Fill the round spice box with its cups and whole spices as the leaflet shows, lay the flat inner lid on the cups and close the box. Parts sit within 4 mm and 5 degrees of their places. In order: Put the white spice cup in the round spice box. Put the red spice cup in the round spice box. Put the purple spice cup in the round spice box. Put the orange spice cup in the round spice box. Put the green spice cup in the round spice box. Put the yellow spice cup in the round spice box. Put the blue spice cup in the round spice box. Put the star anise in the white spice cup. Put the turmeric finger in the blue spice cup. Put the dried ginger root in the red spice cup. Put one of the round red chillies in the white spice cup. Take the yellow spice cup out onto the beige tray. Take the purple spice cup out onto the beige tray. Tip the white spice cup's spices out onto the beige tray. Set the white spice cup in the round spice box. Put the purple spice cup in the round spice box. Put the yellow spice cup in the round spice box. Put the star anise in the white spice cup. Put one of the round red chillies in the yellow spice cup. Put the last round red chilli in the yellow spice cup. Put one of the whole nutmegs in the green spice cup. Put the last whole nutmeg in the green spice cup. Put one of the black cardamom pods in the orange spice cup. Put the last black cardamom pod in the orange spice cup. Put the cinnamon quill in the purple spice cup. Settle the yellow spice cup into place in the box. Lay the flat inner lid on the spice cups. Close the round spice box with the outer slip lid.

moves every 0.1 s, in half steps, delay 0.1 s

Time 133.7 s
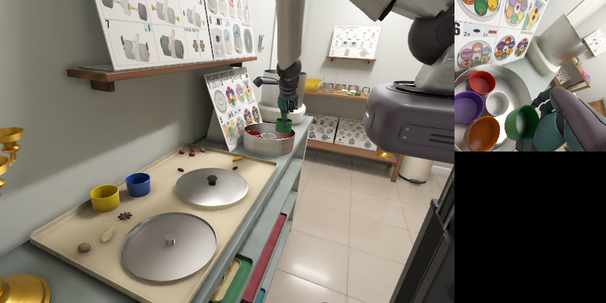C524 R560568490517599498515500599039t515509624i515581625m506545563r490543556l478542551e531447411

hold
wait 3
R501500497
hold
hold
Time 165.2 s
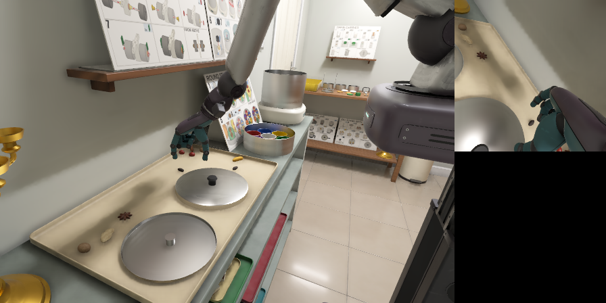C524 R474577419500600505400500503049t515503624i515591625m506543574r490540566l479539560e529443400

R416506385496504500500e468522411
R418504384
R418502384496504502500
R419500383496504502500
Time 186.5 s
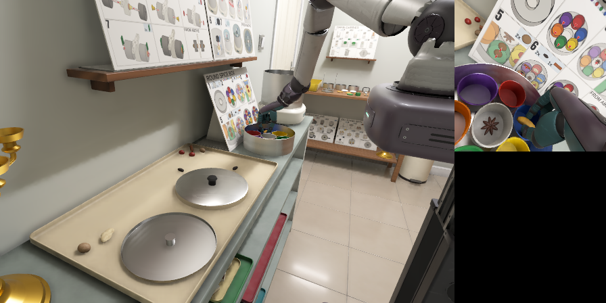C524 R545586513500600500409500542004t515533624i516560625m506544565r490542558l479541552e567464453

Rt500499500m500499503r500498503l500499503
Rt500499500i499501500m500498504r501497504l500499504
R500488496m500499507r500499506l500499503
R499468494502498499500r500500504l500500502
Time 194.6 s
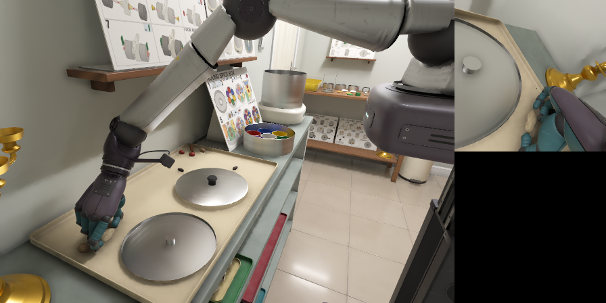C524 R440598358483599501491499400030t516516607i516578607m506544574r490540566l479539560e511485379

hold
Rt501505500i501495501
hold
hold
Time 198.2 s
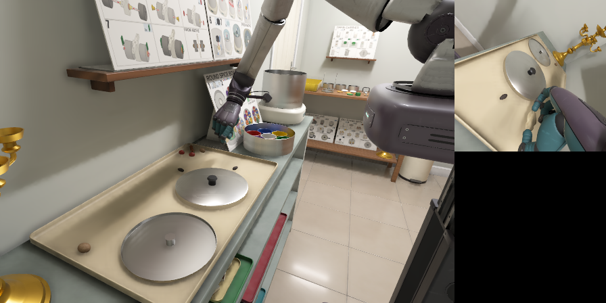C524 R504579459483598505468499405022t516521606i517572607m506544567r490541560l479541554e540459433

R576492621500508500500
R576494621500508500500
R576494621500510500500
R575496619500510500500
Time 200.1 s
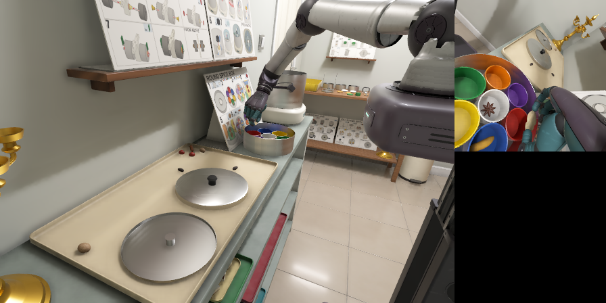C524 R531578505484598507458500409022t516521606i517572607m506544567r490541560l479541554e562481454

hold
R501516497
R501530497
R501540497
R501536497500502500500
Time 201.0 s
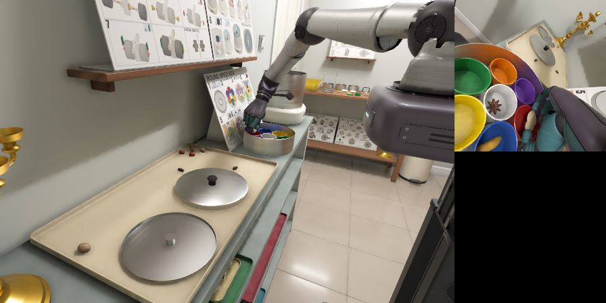C524 R531586505484599507458500409022t516521606i517572607m506544567r490541560l479541554e562487455

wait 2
Rt500501500i500498500
Rt499500500i500499500
R501498497t500498500i500502500
Rt499496500i499505500
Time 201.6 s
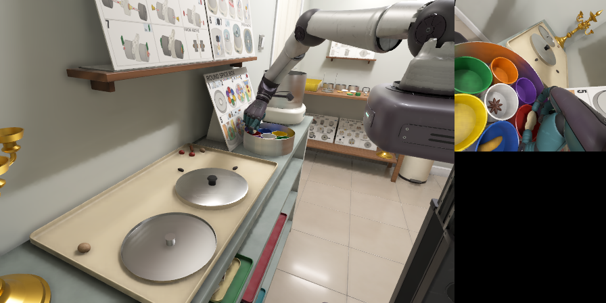C524 R531587505484599507458500409022t516521606i517572608m506544567r490541560l479541554e562488455

Rt499496500
Rt500497500m500500503r500500502l500500502
Ri500501500m500500505
Rm500500505
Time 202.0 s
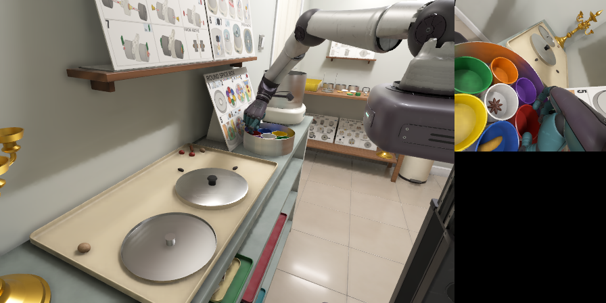C524 R531587505484598507458500409028t515517606i516577608m506544568r490541560l479540554e562488455

R501488497m500500504r500500502l500500502
R497468495499502498500
R485446487497506495500r499500502
R466428474493516485500r499500502l500500501
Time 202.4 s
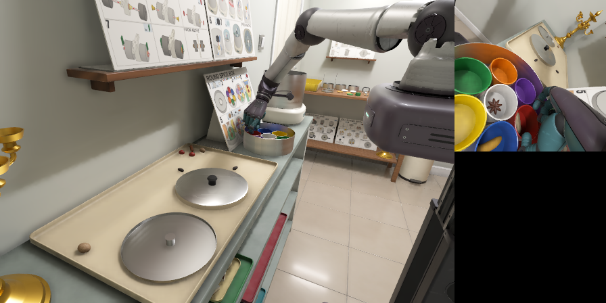C524 R531585505485599507457500410029t516517607i516577608m506544573r491541563l478540557e562487455

R454424468490520483500
R456430467489520481500r500500502l500499501
R468448473491516486500e481462482
R483468483r500499501
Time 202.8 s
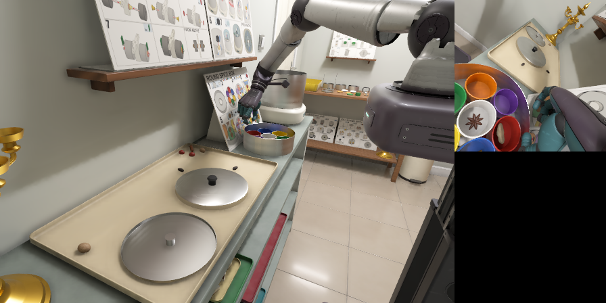C524 R525574501493600504449500414029t516517607i516577608m506544574r490541565l478540558e556477451

Rl501500501
Rl501500501
hold
hold
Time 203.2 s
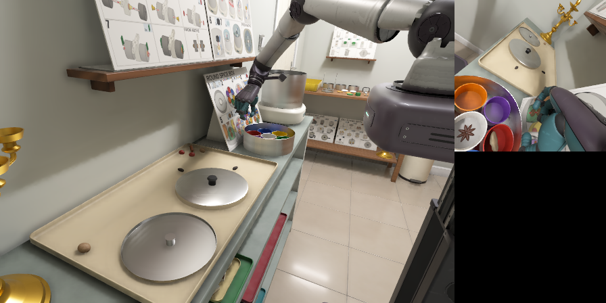C524 R523570499497600502446500416029t516517607i516577608m506544574r490540566l479540559e555474450

Rt500499501i499501502
R501498497t501495508i498507510
Rt502486515i498517516
Rt498477516i500522514
Rt498477509i501517507
Rt499486502
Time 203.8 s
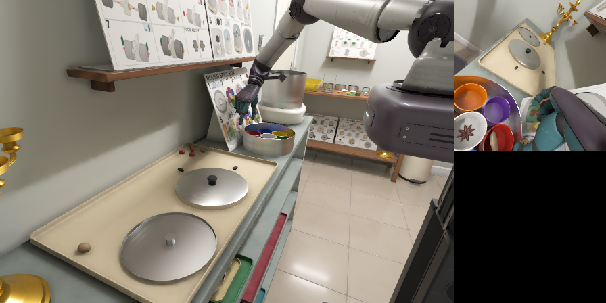C524 R523570499497600502446500416058t516499624i514599625m506544574r490540566l479540559e555474450

Rt500493498i501504499
Rt500497499
hold
hold
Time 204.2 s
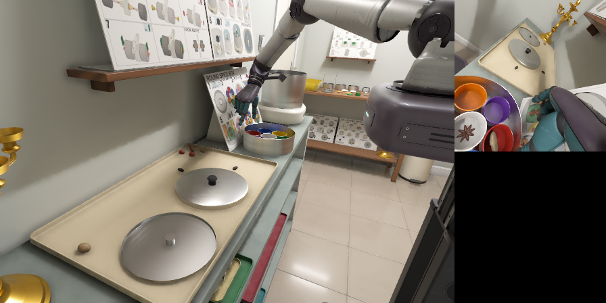C524 R523570499497600502446500416071t515487623i515603625m506544574r490540566l479540559e555474450

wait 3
R497498488500510500500t500517502i500488501
R493496479500520500500
R489496467500532500500i500488500
R487494462500538500500t500509499i500490499
R485494458500544500500t499509500i499489500
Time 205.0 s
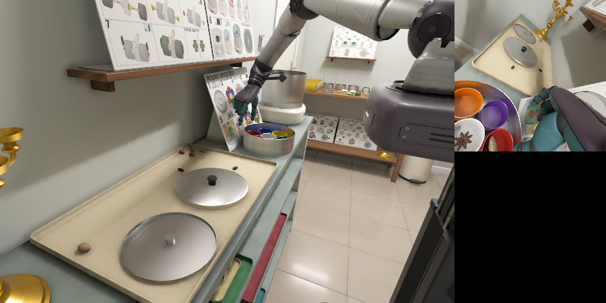C524 R522570497497600502439500421049t516503625i516591626m506544574r490540566l479540559e554470449

R484494457499546498500t499512499i499487500
R483496455499546498500t500512500i500488500
R484496457500546500500t500510500i500489500
R484496457500546500500t500509500i500495500
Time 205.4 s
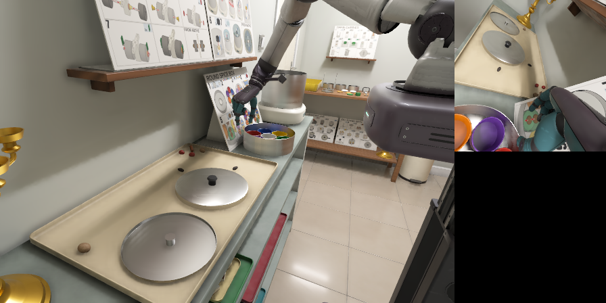C524 R520570490498600502421500439030t515515624i515577625m506544574r490540566l479540559e552460444

R484496457500548500500t500502500i500496500
R482496457500546500500t500503500
R482496457500546500500t501502499i501495499e500456471
R483498459500546500500t501512497i501487497m500500498r500501498l500500498
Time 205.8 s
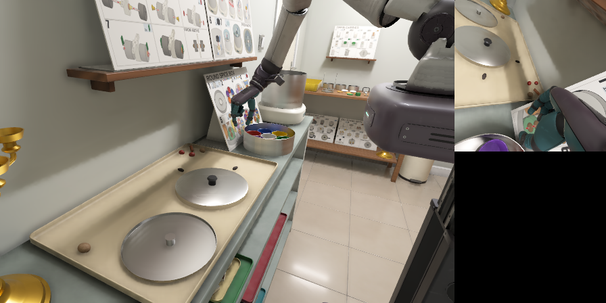C524 R516569483499600502407500462020t515522624i515571625m506544574r490540566l479540559e551452438

R481498460500546500500t500504499i500495499m499500500r500501500l500499500
R481500460500546500500t501510498i501491498m500500498r500501498l500500498
R481500463500546500500t499495502i499508502m500500502r500500501l500500501
R479500464500546500500
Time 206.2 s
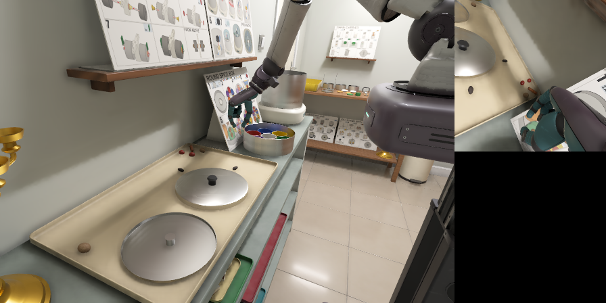C524 R513569477499600502401500487008t516530623i516562624m506544573r490541565l478539559e551446434

R480502465500546500500t499493502m500500502
R478502466498546501500
R476504467498546501500
R473506471500546500500
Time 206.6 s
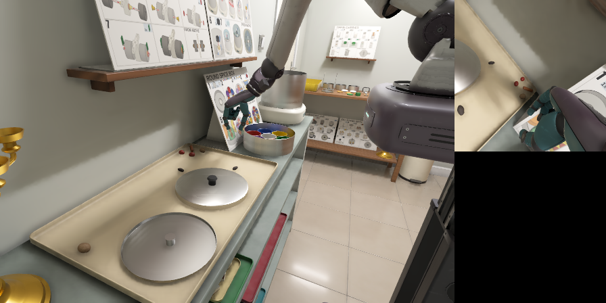C524 R509570472500600502401500514017t515525625i515569625m506544574r490540566l478539559e550441430

R472508473500546500500
R470508474500546500500
R467508476500548500500
R464508479500548500500
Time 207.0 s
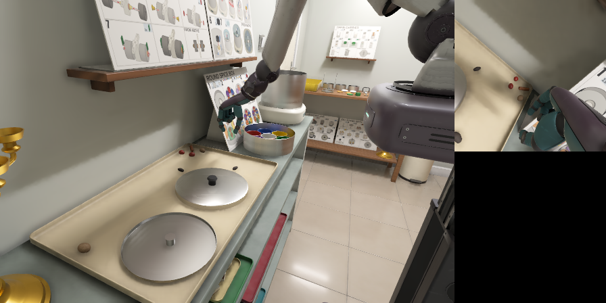C524 R505571467500600501408500539017t515524625i515569625m506544574r490540566l478539559e546440424

R461510483500548500500
R457512487500546500500
R454512491500546500500
R451512494500546500500
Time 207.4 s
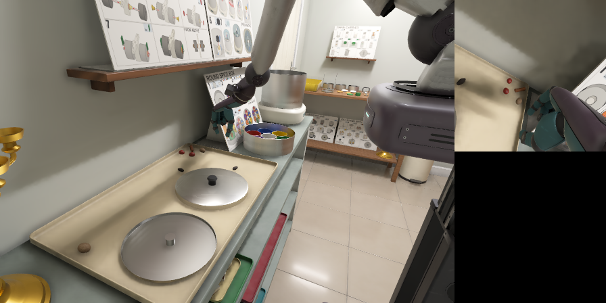C524 R498573464501600501422500562017t515524625i515569625m506544574r490540566l478539559e536442414

R447514496500546500500
R446514497500546500500
R445516499500546500500
R443516500501546502500
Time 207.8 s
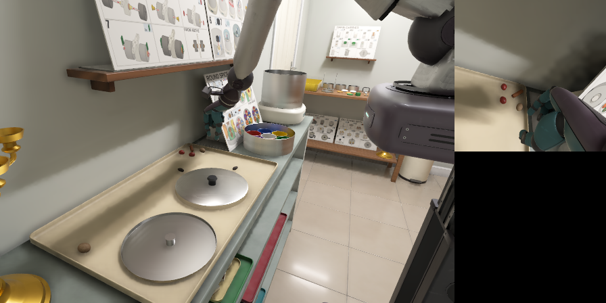C524 R490575464501600500440501580017t515524625i515569625m506544574r490540566l478539559e526448402

R442516503503546501500
R447514500503540501500
R456510501501532502500
R473506499500520500500
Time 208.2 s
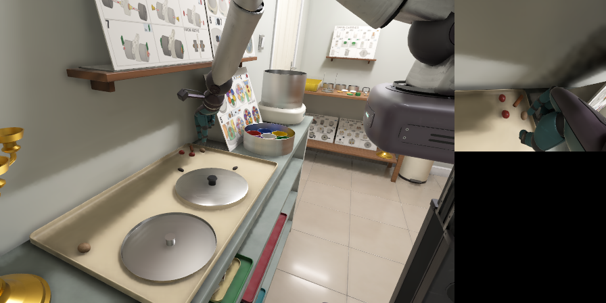C524 R480578464500600500463500593017t515524625i515569625m506544574r490540566l478539559e518458390

hold
hold
R503500501
hold
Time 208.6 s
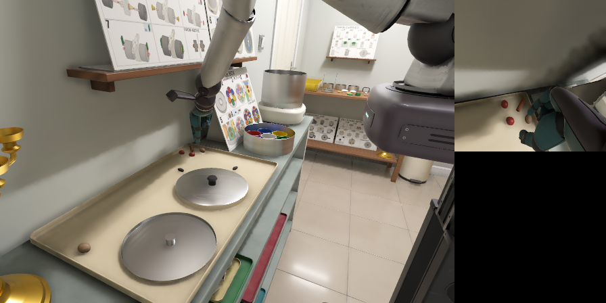C524 R476579464500600500471500596017t515524625i515569625m506544574r490540566l478539559e516462386

hold
hold
hold
R506500504
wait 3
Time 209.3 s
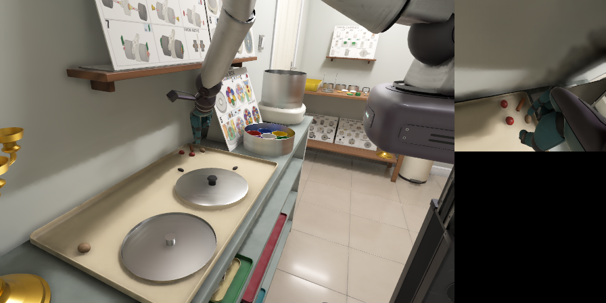C524 R477579464501600500471500596017t515524625i515569625m506544574r490540566l478539559e516462386

R503498501
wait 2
R498510505500506504500i500499500
R493524508498514510500
R486546509496522515500
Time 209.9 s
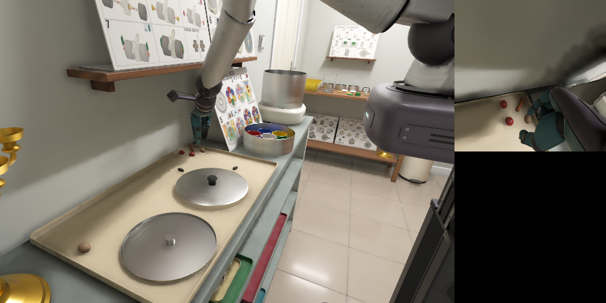C524 R476580465499600500473500596017t515524625i515569625m506544574r490540566l478539559e516463387

R482558508496526520500
R486548502497528521500
R489528496497528521500
R494518492499522516500
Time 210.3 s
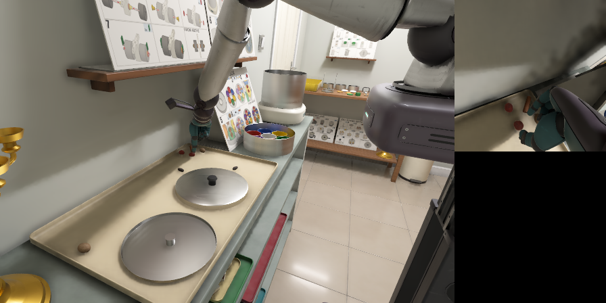C524 R473588466489599498487500599017t515524625i515569625m506544574r490540566l478539559e513472386

R499522494501514511500
R501526497
R502526499
hold
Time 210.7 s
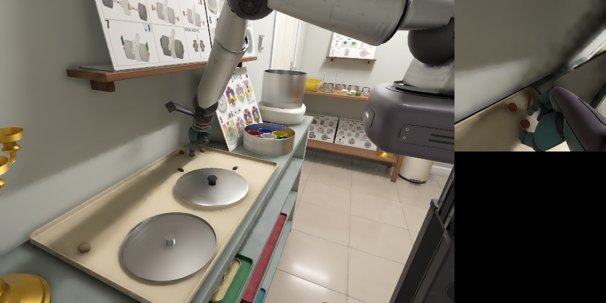C524 R472592465483599500495500600017t515524625i515569625m506544574r490540566l478539559e512477383

hold
R503502501
hold
Rt501501500
hold
Rt500506500i500495500
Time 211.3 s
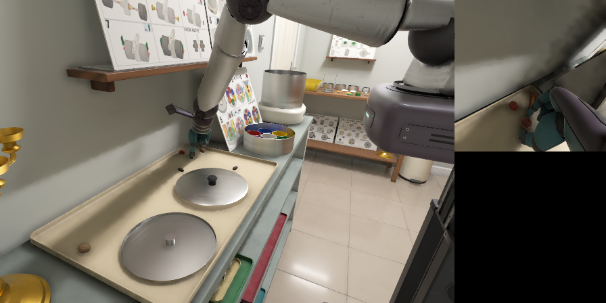C524 R472593465483599500495500600017t515524625i515569625m506544574r490540566l478539559e512479383

hold
Rt500506500i500495500
Rt500506500i500494500
Rt500506500i500495500
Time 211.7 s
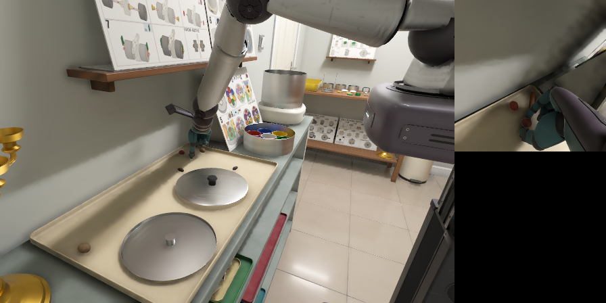C524 R472593464483599499495500600011t515528625i515564626m506544574r490540566l478539559e512479383

R503502501500500500500t500507499i500494500
Rt500508499i501494500
Rt501506499i501496499
Rt501509497i501492497m500500498r500500498l501500498
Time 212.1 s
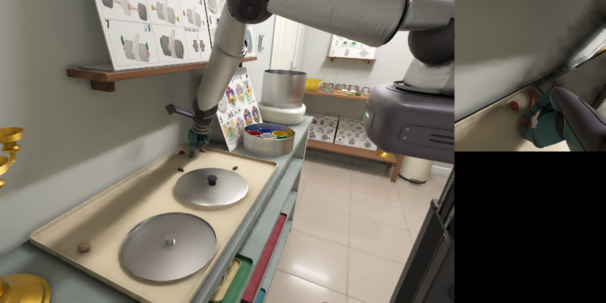C524 R472593464483599499495500600005t515531625i516560627m506544574r490540566l478539559e512479383

Rt501509497m500500497r500500497
R505498502t501511497i501491497l501500497
R507488501m500500497r500500497
R515478500m500500497r500500497l500500498
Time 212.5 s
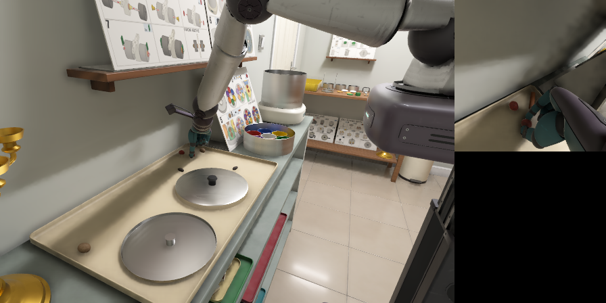C524 R472593465483599499495500600004t515532625i516559626m506544572r490540563l479539557e512479383

R527468496500502500500
R551466492500506500500t500508498i501492498m500500497r500500497l500501498
R579464485500510500500t500506498i501494498m500500497r500501498
R604464487500514500500m500500498
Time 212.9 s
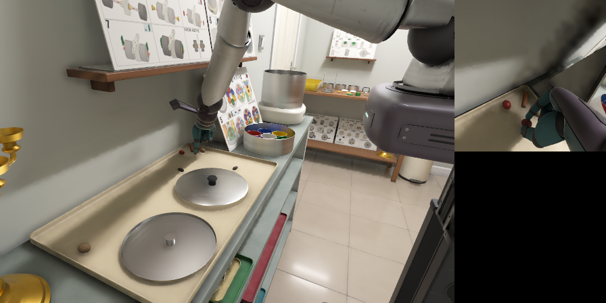C524 R477589464483599500497500600004t515532625i516559626m506544568r490540560l478540554e512474382

R624464491500516500500r500501500
R635462506500518500500t500504500i500498500m500500501l500500501
R638462522498520501500t500503500i500499500
R634462542498520501500t500501501i500500501m500500507r500499506l500499506
